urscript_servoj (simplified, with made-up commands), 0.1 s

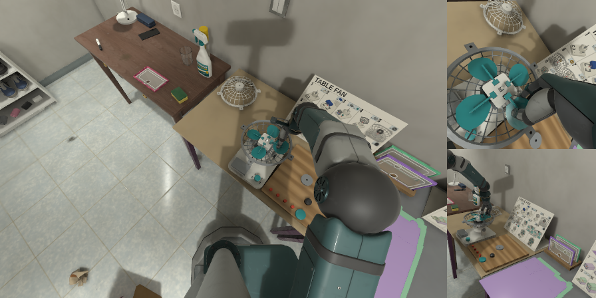R joints -76 52 78 41 11, 181 583 184, -22 -41 -88, 35 81 -47, 5, tips 16 34 124, 21 57 124, 4 51 125. Torso joints 715. Base. Head 90 65. Camera -60 234 884, 0 42 -91, 100 0 0
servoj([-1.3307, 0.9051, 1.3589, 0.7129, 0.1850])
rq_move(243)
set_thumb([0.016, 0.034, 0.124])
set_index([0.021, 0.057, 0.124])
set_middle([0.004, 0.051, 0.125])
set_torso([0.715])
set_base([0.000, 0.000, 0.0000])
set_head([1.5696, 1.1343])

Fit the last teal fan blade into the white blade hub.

servoj([-1.3323, 0.9061, 1.3610, 0.7107, 0.1866])
rq_move(255)
set_thumb([0.016, 0.044, 0.120])
set_index([0.021, 0.053, 0.123])
set_middle([0.005, 0.044, 0.121])
set_base([0.000, 0.000, 0.0004])
